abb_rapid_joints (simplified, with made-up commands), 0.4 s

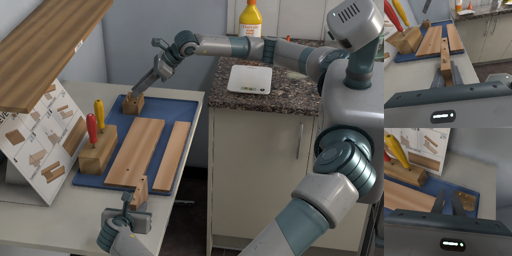R joints 57 56 -48 101 -122 63 23, 759 -370 127, 68 19 -71, 26 -97 -1, 22. L joints 49 46 -60 93 -59 52 -70, 610 103 31, 4 -90 -43, -100 -4 0, 18. Torso joints 740. Base. Camera 201 1258 1136, 17 -81 -56, -98 -21 0
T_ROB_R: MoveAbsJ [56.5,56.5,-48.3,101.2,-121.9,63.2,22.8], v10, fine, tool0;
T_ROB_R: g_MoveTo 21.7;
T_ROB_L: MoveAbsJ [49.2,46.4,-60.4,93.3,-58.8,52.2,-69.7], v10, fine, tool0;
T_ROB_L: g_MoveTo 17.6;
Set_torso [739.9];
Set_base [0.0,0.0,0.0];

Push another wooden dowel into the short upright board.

T_ROB_R: MoveAbsJ [54.4,58.3,-47.3,91.3,-117.9,56.9,13.8], v200, fine, tool0;
T_ROB_L: MoveAbsJ [48.5,46.2,-60.0,92.9,-58.2,52.2,-70.8], v10, fine, tool0;
T_ROB_L: g_MoveTo 0.1;
Set_base [0.0,0.2,0.0];
